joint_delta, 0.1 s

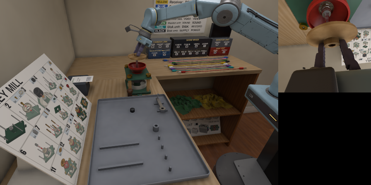R joints 4 59 -28 49 30 72 97, 802 -131 210, 43 22 -88, -45 89 0, 31. Torso joints 581. Camera 710 713 451, 8 -86 -50, -100 -9 0

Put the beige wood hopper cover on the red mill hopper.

R498501503513510482496497
